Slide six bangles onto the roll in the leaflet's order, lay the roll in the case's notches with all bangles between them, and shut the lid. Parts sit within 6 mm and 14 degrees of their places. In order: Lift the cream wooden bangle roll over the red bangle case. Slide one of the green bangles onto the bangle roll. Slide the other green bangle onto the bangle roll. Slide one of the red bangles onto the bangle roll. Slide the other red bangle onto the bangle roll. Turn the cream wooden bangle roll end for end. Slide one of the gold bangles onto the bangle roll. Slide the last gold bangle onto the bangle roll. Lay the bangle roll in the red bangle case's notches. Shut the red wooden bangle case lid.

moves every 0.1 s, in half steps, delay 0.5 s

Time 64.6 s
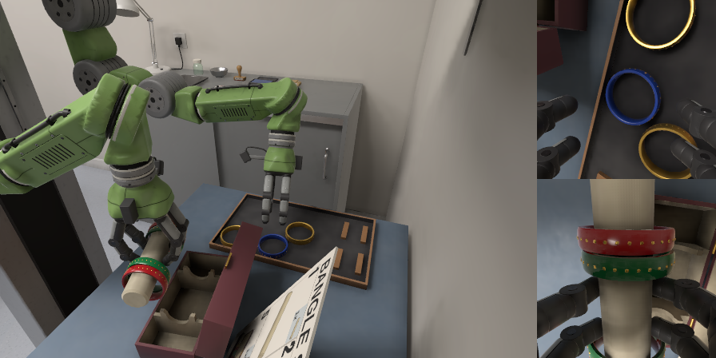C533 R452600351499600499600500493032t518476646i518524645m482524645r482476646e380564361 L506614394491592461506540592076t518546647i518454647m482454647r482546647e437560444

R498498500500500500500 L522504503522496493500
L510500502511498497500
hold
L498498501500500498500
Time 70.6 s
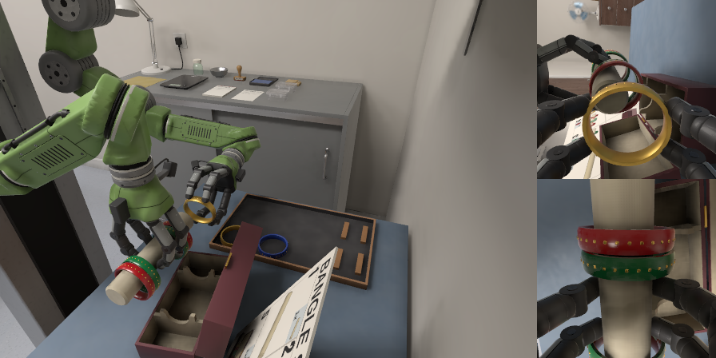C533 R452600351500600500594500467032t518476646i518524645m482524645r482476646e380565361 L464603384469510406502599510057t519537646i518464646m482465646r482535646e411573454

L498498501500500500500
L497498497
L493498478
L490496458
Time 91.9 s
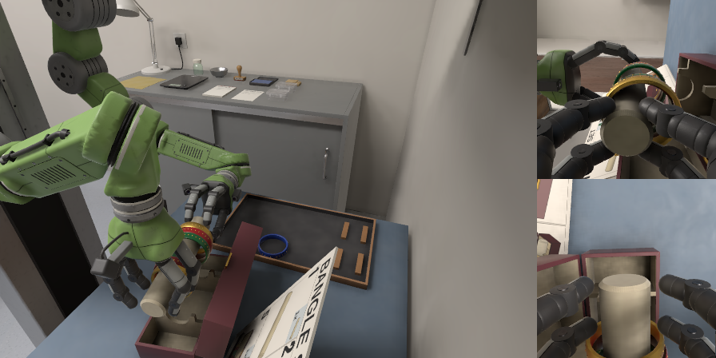C533 R460601329498600493402500519047t518469647i518532647m482532647r482468647e390560355 L468602369482495402499600495017t519517645i518484645m482485645r482516645e409578452

Rr500542477 Lt501500500i500501500m500501500r500499500
Rt500530486 Lt500501500i500499500m500499500r500501500
Lt500501500i500499500m500499500r500501500
Lt499502500i500498500m500498500r500501500
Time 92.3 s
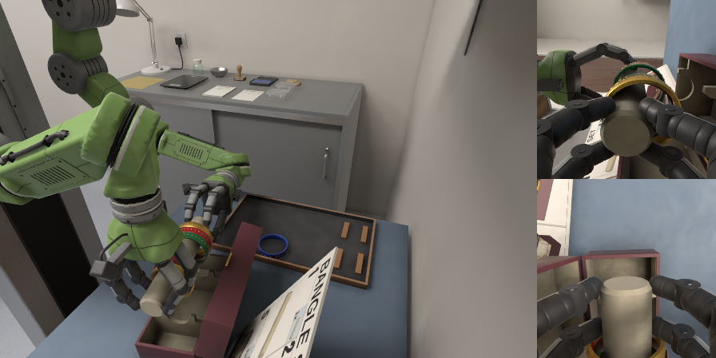C533 R460601328498600493402500519032t518476646i518524645m482525646r482476646e390560355 L468602369482495402499600495017t519517645i518484645m482485645r482516645e409578452

Lt499502500i500498500m500498500r500502500
Lt499510500i500489500m500488500r500509500
Lt499513500i500487500m500485500r500513500
Lt500514501i500490501m500489501r500514501
Lt500504501r500506501
Lt500499501r500501501
Lr500498500
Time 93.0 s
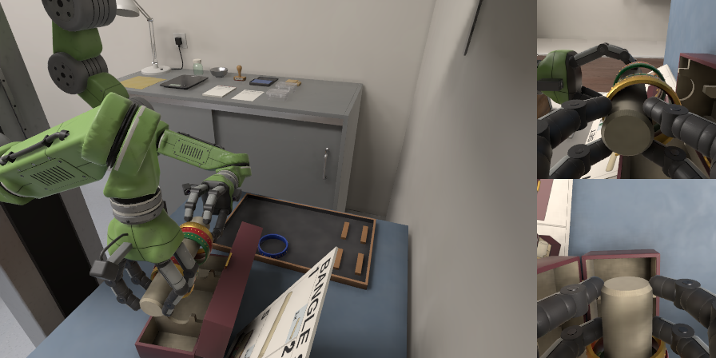C533 R460601328498600493402500519032t519476645i518525645m482525645r482476646e390560355 L468602369482495402499600495025t519521645i518480646m482481646r482520646e409578452

hold
hold
L499508498504502499500
L497518495506502500500
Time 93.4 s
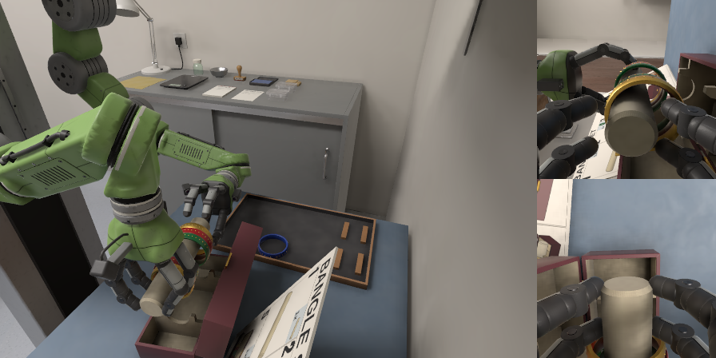C533 R460601328498600492402500519032t519476645i518525645m482525646r482476646e390560355 L468602369482495402499600495049t518534646i518469647m482469647r482533647e409578452

L495514486506502500500
L493504478
L492498473
L492500475
L493498478
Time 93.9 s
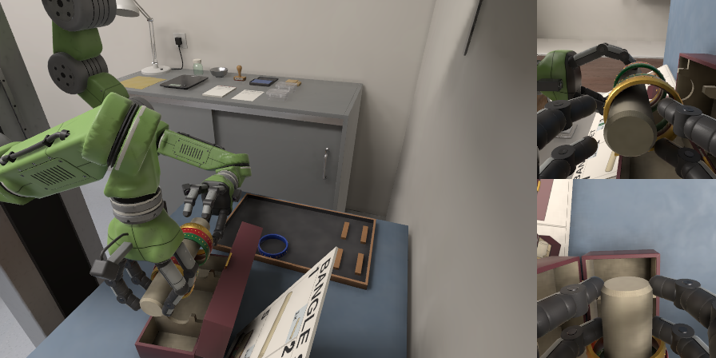C533 R460601328498600492402500519032t519476645i518525645m482525646r482476646e390560355 L468603368481496402500600496047t518531647i518469647m482469647r482531647e410578452

L494498482
L495498486
L496498491
hold
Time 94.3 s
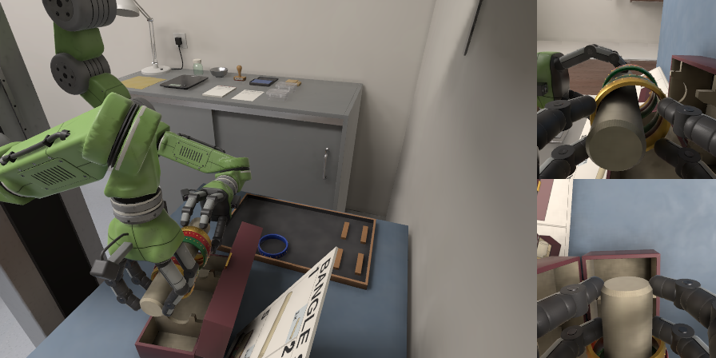C533 R460601328498600492402500519032t519476645i518525645m482525646r482476646e390560355 L467604364481498402500600498047t518531647i518469647m482469647r482531647e411579451

L499498504
L503500521
L506500541
L508500551
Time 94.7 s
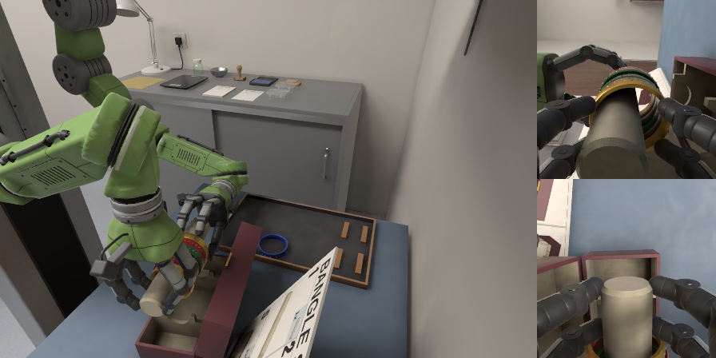C533 R460601328498600492402500519032t519476645i518525645m482525646r482476646e390560355 L466604360481498402500600498047t518531647i518469647m482469647r482531647e411579450

L509498556
L510500556
L510500556
L508500550
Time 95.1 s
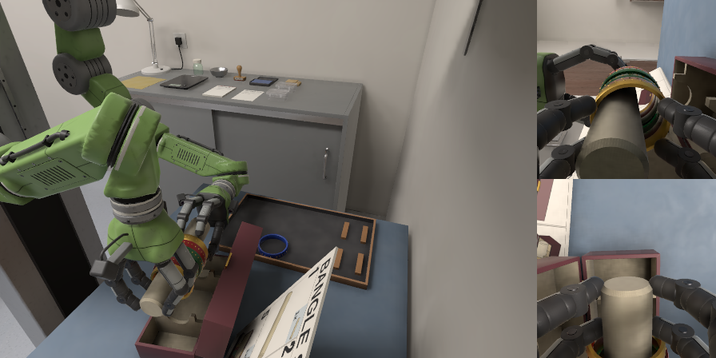C533 R460601328498600492402500519032t519476645i518525645m482525646r482476646e390560355 L466604363481499402500600499047t518531647i518469647m482469647r482531647e411579451

L506498541
L502498523
hold
L498500501
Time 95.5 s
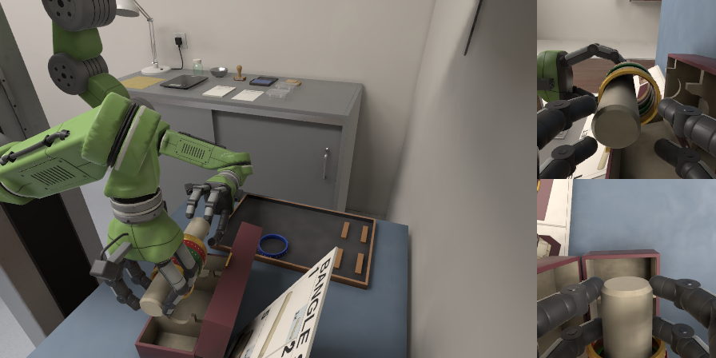C533 R460601328498600492402500519032t519476645i518525645m482525646r482476646e390560355 L469605374481499402500600499047t518531647i518469647m482469647r482531647e410579453

hold
R500502500 L500498502t500503500i500497500m500497500r500503500
R504516499502500499500 L505494512t500508500i500492500m500492500r500508500
R507530498504498499500 L513488522t500514500i500487500m500487500r500514500
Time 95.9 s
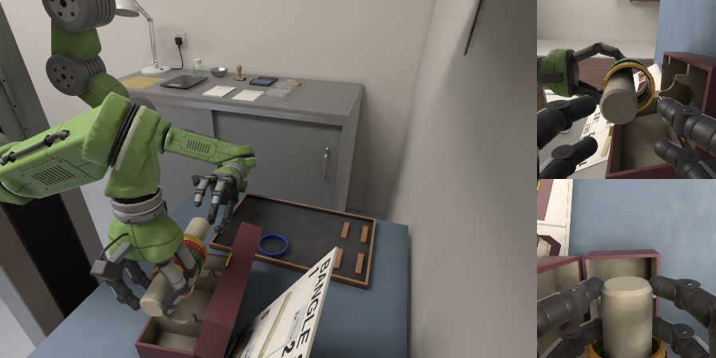C533 R460601328498600492402500519032t519476645i518525645m482525646r482476646e390560355 L470604381481498402500600499047t518531647i518469647m482469647r482531647e410579454

R505536497 L516486527t500517500i500483500m500483500r500517500
R502538499 L516486527t500518500i500482500m500482500r500518500
R500536500 L516488527t500514500i500485500m500485500r500515500
R498534500 L516488527t500508500r500509500
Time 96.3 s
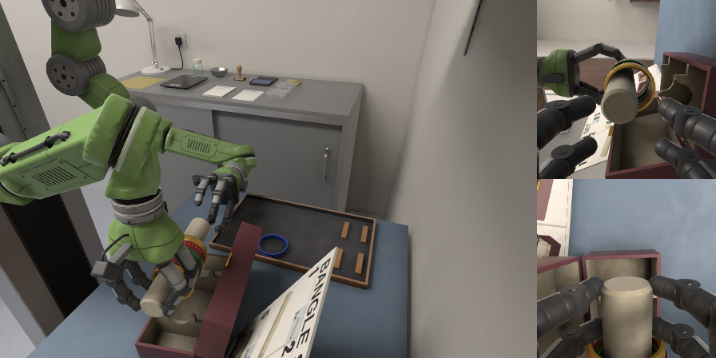C533 R460602328498600493402500519032t519476645i518525645m482525645r482476646e390560355 L470605381481498402500600499049t518533647i518467647m482467647r482532647e410579454

R496530499 L513486528
R496526499 L512488526
R496522499 L509492515
R498518500 L503496505
